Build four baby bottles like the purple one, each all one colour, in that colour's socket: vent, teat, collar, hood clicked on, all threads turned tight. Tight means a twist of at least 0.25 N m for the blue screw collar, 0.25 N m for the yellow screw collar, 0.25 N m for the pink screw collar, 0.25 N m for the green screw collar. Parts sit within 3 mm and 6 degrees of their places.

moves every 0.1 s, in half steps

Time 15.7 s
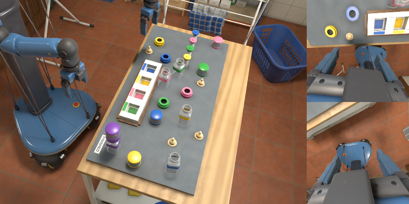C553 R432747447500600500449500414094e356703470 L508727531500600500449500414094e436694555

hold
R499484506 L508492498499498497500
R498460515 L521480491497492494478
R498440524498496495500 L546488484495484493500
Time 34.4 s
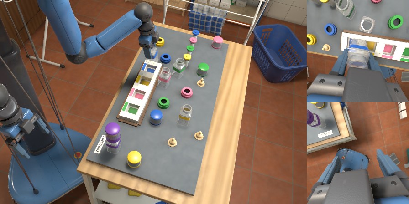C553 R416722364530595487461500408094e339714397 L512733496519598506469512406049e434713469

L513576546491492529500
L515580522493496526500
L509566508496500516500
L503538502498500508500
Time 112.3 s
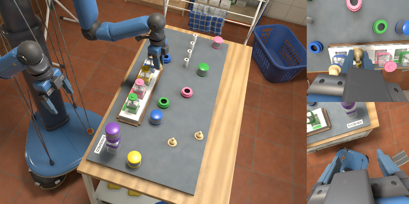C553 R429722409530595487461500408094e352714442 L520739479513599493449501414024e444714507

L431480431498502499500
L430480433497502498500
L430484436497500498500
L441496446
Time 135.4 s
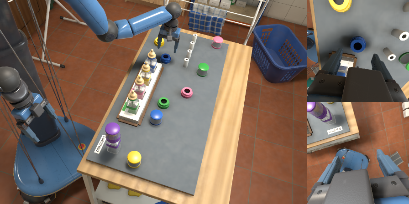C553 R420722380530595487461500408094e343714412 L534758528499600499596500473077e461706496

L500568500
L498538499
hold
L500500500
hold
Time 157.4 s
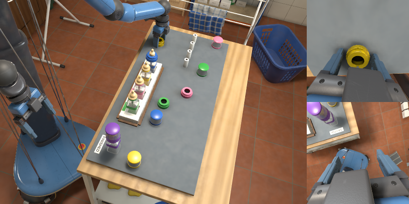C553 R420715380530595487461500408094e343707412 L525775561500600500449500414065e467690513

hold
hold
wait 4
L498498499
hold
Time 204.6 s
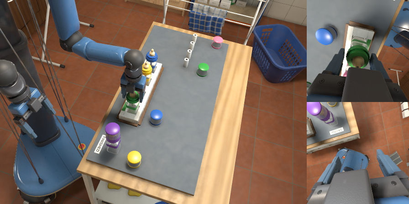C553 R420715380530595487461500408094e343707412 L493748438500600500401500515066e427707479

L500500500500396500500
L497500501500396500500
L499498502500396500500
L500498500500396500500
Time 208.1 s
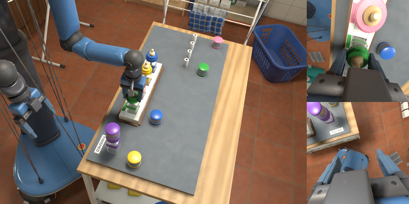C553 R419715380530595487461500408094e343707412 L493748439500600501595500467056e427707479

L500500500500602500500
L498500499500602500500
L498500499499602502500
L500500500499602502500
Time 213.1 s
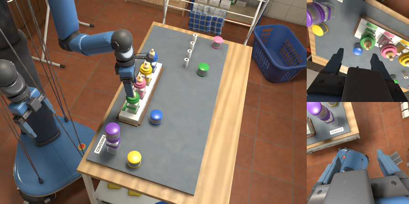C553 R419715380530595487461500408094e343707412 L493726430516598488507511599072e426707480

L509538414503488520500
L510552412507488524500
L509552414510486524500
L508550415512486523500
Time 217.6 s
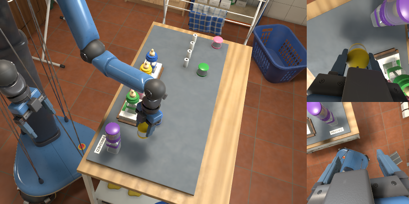C553 R420715380530595487461500408094e343707412 L507749402489599489430501571051e452700457

L530462590502448501500
L525462590502446501500
L522462592502446501500
L516462594500446500500
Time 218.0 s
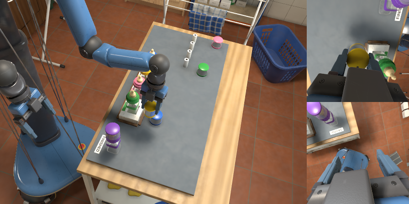C553 R420715380530595487461500408094e343707412 L513740422494599485407500537051e449703466

L511462595499446497500
L505462594499446497500
L497462595497446494500
L493462595497448489500
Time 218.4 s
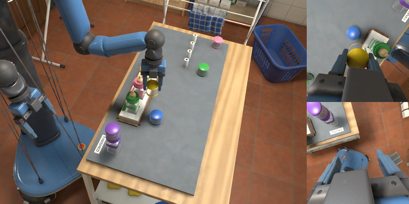C553 R420715380530595487461500408094e343707412 L513732443505598482400505497051e441706475

L487462593495448488500
L483462591494448490500
L482462593494448490500
L481464595496448491500
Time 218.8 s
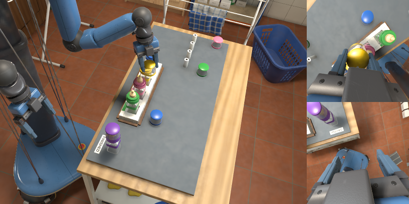C553 R419715380530595487461500408094e343707412 L509723464521596482410511458051e430707479

L480472597498446492500
L483484591497448496500
L490514563501464507500
L498542533500482516500
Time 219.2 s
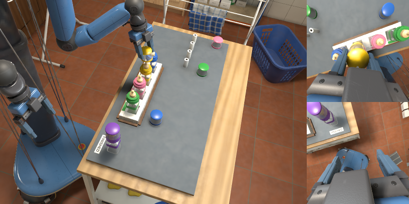C553 R419715380530595487461500408094e343707412 L506723480524596489428510431051e423707480

L502534513500492512500
L503512504
hold
hold
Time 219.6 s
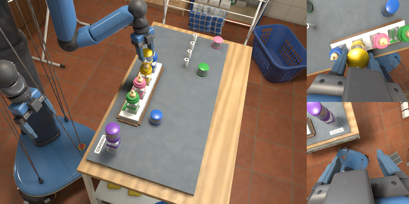C553 R420715380530595487461500408094e343707412 L506726481521597489429507430051e424707480

hold
hold
hold
L500498500
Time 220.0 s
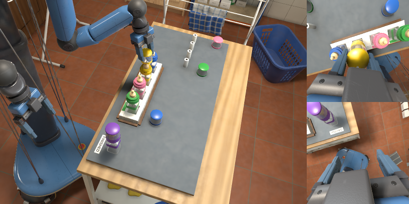C553 R419715380530595487461500408094e343707412 L506726481521597489429507430051e424707480

hold
hold
hold
L500522500500500509500
L502544501500500516500
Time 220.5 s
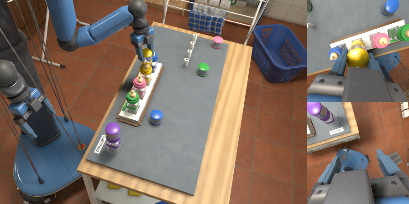C553 R419715380530595487461500408094e343707412 L506728481518598489429505430051e425707480

L504550500501500514500
L504548500501502510500
L500538500
L497526501
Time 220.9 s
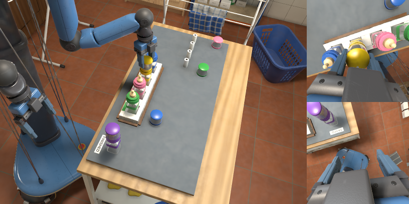C553 R420715380530595487461500408094e343707412 L507737481510599489428500431053e426707480

L497512501
hold
hold
hold
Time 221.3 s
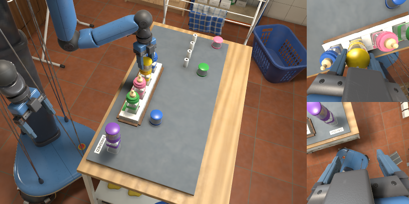C553 R419715380530595487461500408094e343707412 L506740481511599489428500431054e425707480

L500508500
L500512500
L500518500
L500524500
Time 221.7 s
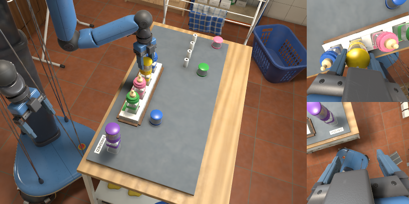C553 R419715380530595487461500408094e343707412 L507740481511599489428501431055e425707480

L500530500
L500534500
L500534500
L500532500
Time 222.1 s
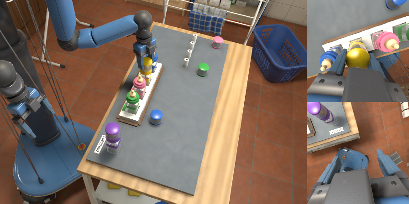C553 R419715380530594487461500408094e342707412 L507740481511599489428501431055e425707480

L498518499
L498504499
L500500500
hold
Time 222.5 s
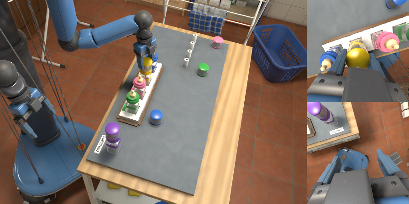C553 R419715380530595487461500408094e343707412 L507740481511599489428501430055e425707480

hold
hold
L498500499499500502515
L500500500
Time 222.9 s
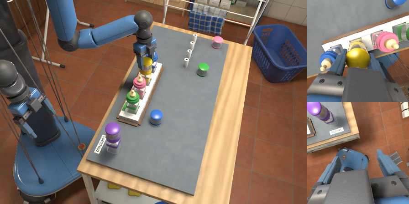C553 R419715380530595487461500408094e343707412 L507740481511599489428500430055e425707480

hold
hold
hold
hold
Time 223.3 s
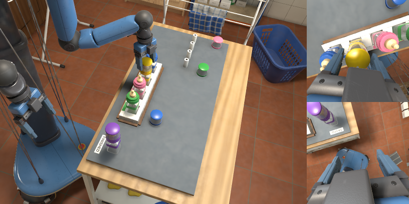C553 R420715380530595487461500408094e343707412 L507740481510599489428499430070e425707480

L500482500501500498500
L500450500501498494500
L500432491499492490500
L504432472497484485500
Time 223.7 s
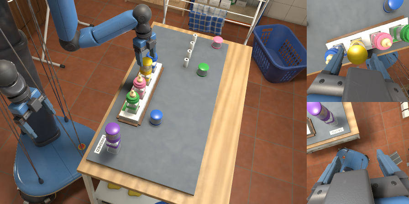C553 R420715380530595487461500408094e343707412 L507731481515598489430503428070e426707480

L511458447498470492506
L520500419496456507500
L528528405497446514500
L531534403500444512500
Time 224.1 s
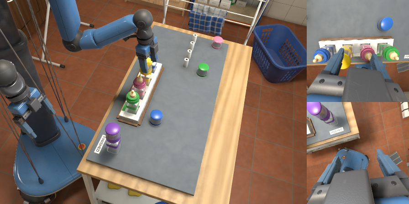C553 R419715380530595487461500408094e343707412 L510727467517598492451502413070e431707479

L530536402501444507500
L525536402498442503500
L522534403497442501500
L525534402498444499500
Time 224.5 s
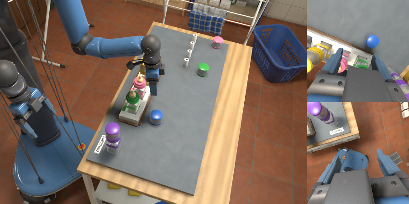C553 R420715380530595487461500408094e343707412 L517736443514599500498500400076e440706473

L522548416498452499500
L514574446498468499500
L508586473498484499500
L505582491500494500500
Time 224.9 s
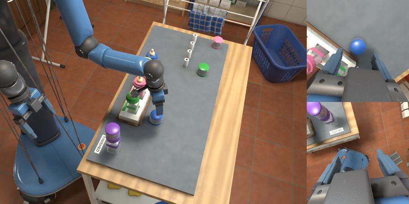C553 R420715379530595487461500408094e343707412 L520751429514599503524500403076e444705468

L499558502
L498526503498500499500
hold
hold
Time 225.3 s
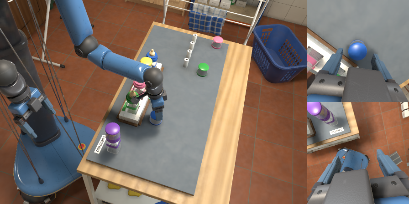C553 R419715380530595487461500408094e343707412 L520758429514599503525500403076e444705469

hold
L502530501
L503556502501500498500
L502554501
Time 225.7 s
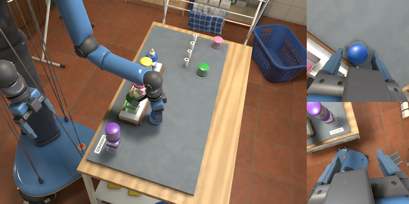C553 R419715380530595487461500408094e343707412 L521765429514599504525500403076e444705469

L502538501
L500520500
hold
hold
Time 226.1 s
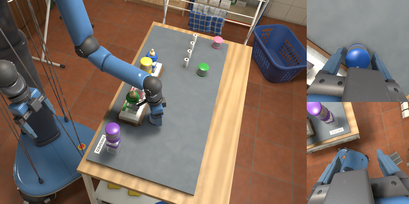C553 R420715380530595487461500408094e343707412 L521770429515599504525500403076e444705469

L500498500500500500467
hold
hold
hold
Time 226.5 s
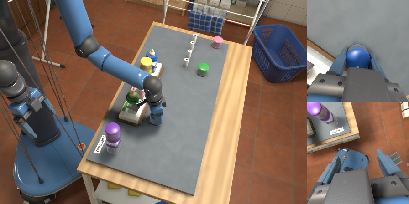C553 R420715380530595487461500408094e343707412 L521770429515599504525500403055e444705469

hold
hold
hold
hold
L501468503
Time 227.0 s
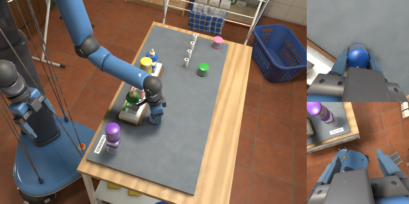C553 R420715380530595487461500408094e343707412 L521770429515599504525500403051e444705469

L502434508
L507422529
L513422551501496503500
L521432569501492503500
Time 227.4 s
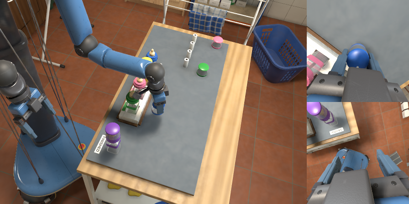C553 R419715380530595487461500408094e343707412 L523754435514599504526500403051e444705470

L526442581500492500500
L525450587500492500500
L521450590502490501500
L515448588503490499500
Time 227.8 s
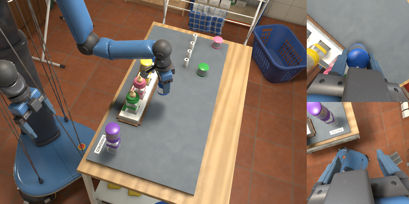C553 R420715380530595487461500408094e343707412 L527743452514599504531499405051e446705474

L507448589503492499500
L496448589502492501500
L487448589500490500500
L477450586500490491500
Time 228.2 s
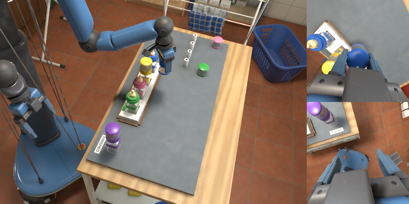C553 R420715380530595487461500408094e343707412 L528731472514599505538500407051e446705478

L467450583502490485500
L460450580503490483500
L456454579504492484500
L456474579506492490500
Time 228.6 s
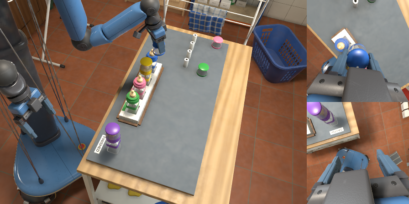C553 R419715380530595487461500408094e343707412 L519719493526596508545495411051e437707481

L461498574503492499500
L478530547500494512500
L495552520498496520500
L503538506
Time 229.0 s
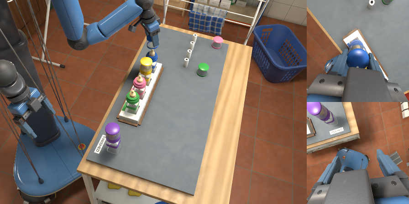C553 R419715380530595487461500408094e343707412 L513724503519598509549499413051e435707482

L503514499498500503500
hold
hold
hold
